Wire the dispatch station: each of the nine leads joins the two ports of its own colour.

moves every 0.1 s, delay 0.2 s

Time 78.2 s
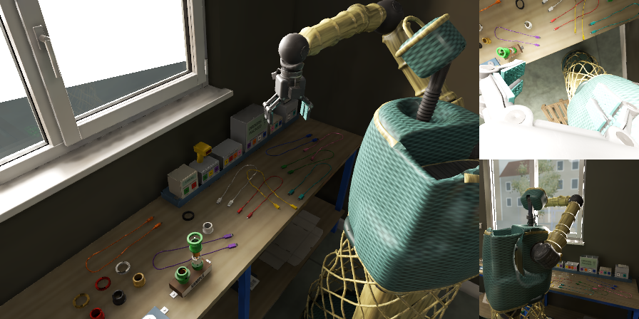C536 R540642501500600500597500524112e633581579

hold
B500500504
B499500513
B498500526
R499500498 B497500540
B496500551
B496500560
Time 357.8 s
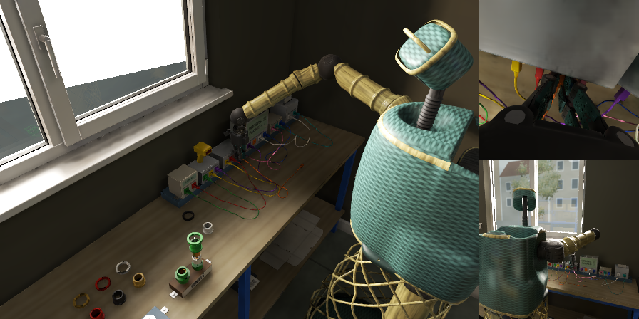C536 R503767625501600499562500579011e606652637

hold
R502499499
R500499499500500500500
hold
hold
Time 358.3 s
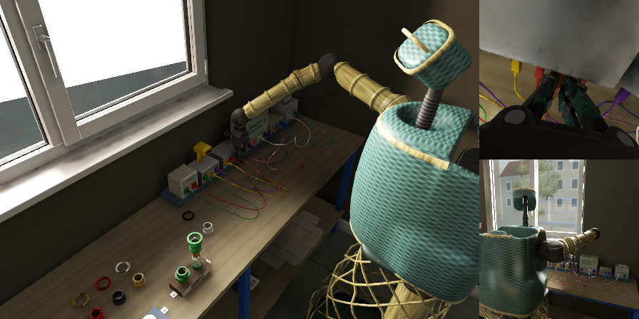C536 R503768625500600500561500579011e607650637

hold
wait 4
R500499499500500500519
hold
hold
R500500500
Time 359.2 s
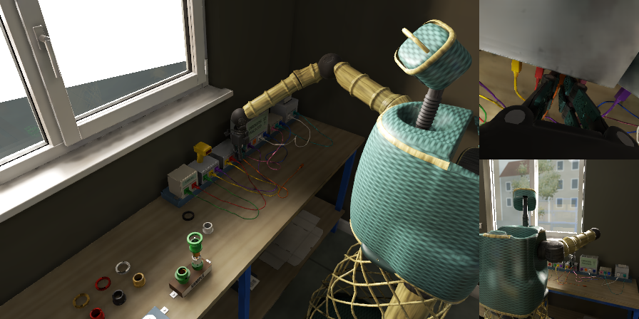C536 R503767625500600500562500579013e607650637

hold
R502498499
R505494497
R509487494
R512481493500501500500
R520481493500507500500e518482506
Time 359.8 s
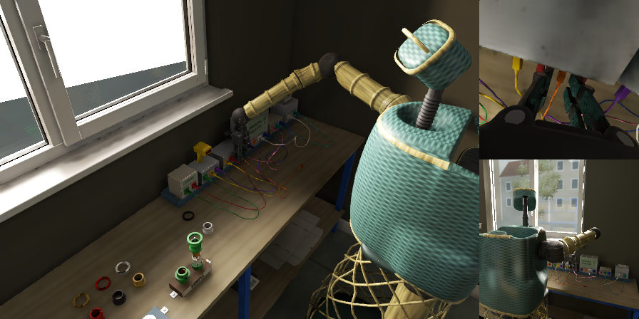C536 R504766624500600500562500579030e608649637

R531485494500515500500e524480508
R542491497500523500500e531479510
R548497499501529500500e534480510
R551501500501531500500e535482510
R551502501501532500500e536483509
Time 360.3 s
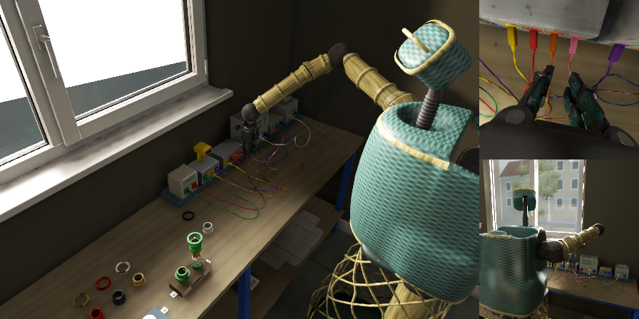C536 R520758621499600501580500560030e623636642

R551501501501533500500e535483507
R552502501501533500500e535485506
R552501501501532499500e534486505
R552502501501532499500e533488504
R551504501502531499500e533491504
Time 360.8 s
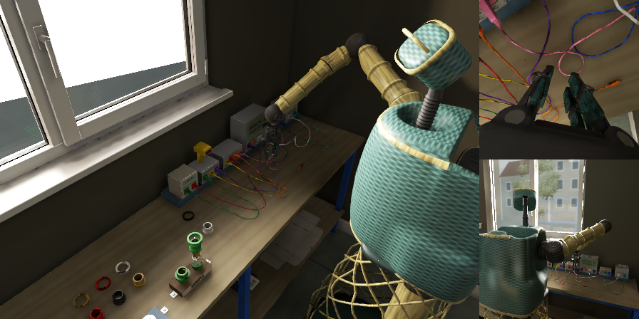C536 R548759622499600504600501503030e642628645

R552508501501530499500e534497505
R547513501501526498500e530503506
R539516501501520499500e523507505
R529517500500513499500
R521515500500508499500
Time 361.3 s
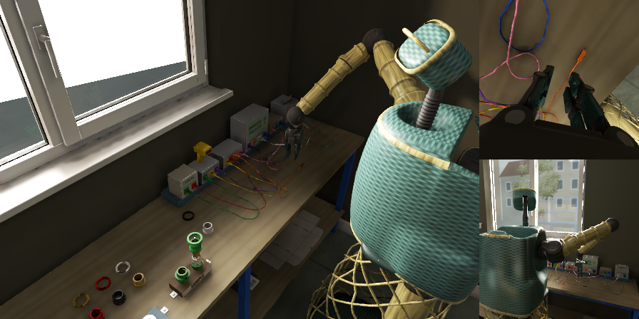C536 R573763622502600506589500455030e657626648

R513511500500505499500
R507506499
R503502499
hold
hold
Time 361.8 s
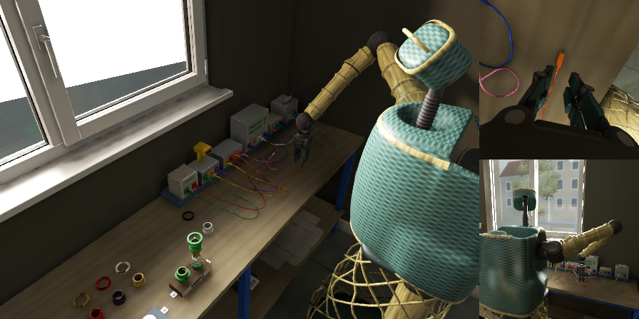C536 R584770622504600505581500442030e663629649

hold
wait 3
R499510502
R499520505
R499525506501499500500e490516504
R499525505
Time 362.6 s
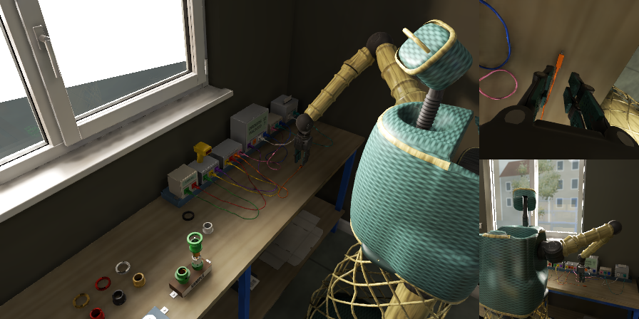C536 R584773623504600505581500442030e662630649

R500521502
R500516500
R500510499
R500504499
R500502499
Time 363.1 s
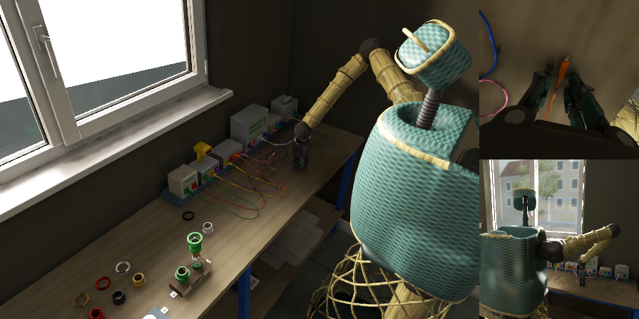C536 R583785625504600506582500442030e656638651

hold
hold
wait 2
R500502499500500500490
R500502499500500500490
R500502500500500499474
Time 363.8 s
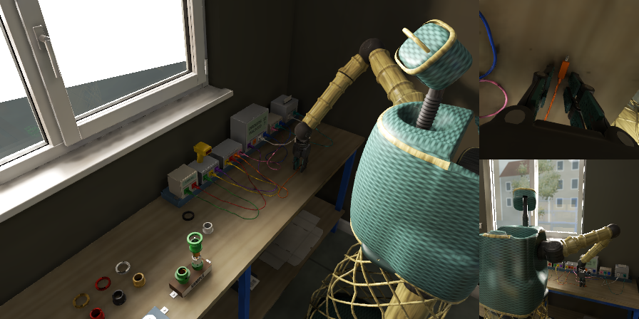C536 R584785625504600506582500442030e656638651

hold
hold
hold
R501497499
R501489499500499500500
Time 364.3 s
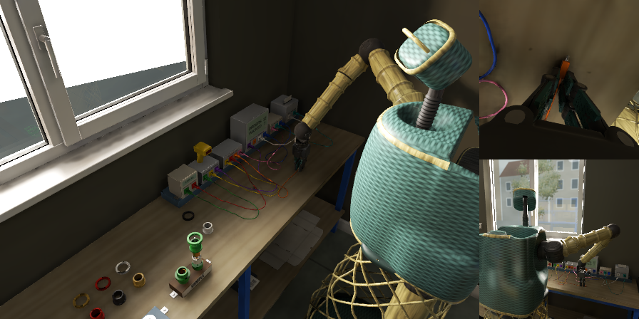C536 R583785625504600506582500442011e656638651

R499479500500496500500e511488498
R499470500500490500500e515483497
R499462500500483500500e516477494
R497457501501476499500e518473493
R491460504501471499500e513478493
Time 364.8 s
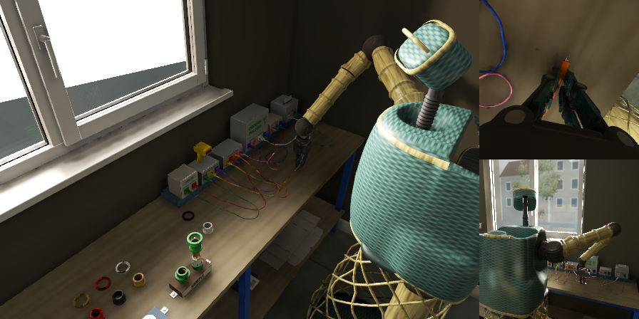C536 R583775625503600506588500452011e662630649

R481469510501468499500e502483494
R472481515501467499500e491490496
R466491519501466500500e484499498
R462497520501466501500e482505500
R462499521501466501500e481509501
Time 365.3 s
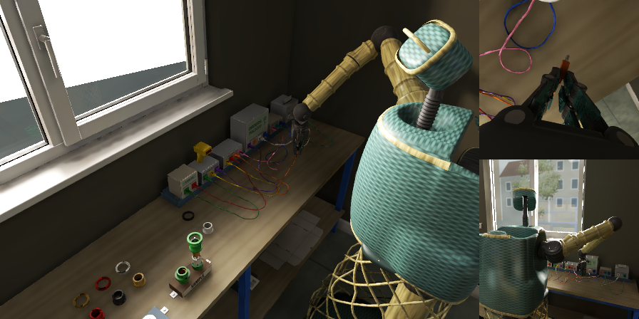C536 R576758629500600509600499500011e664622647

R461501522501466501500e481512502
R460504523501466501500e480515503
R462512522501470501500e478519503
R467522520501477501500e476524503
R473524518500485501500
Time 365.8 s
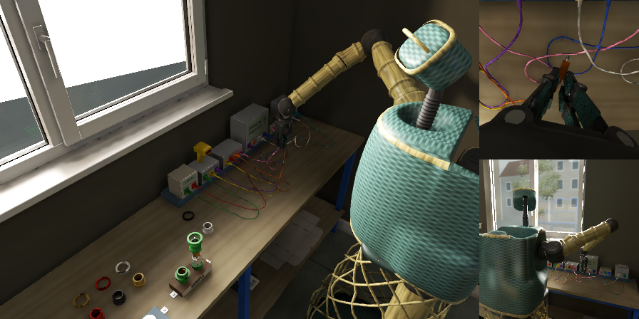C536 R555758641495600508580499560011e653628647

R476517518500492501500
R480508515
R485503511501499501500
R490501507
R494499504e499505501
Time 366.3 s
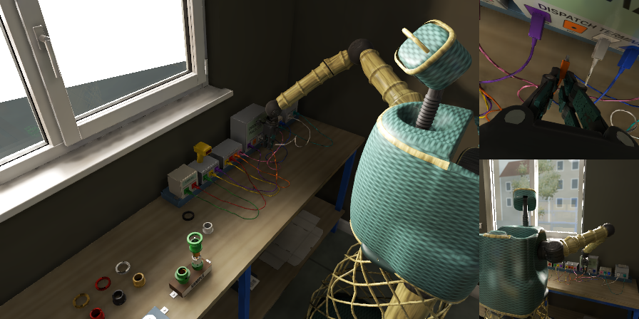C536 R541767651492599506562500578011e641638648

R497499503e500503501
Re500500500
hold
hold
hold
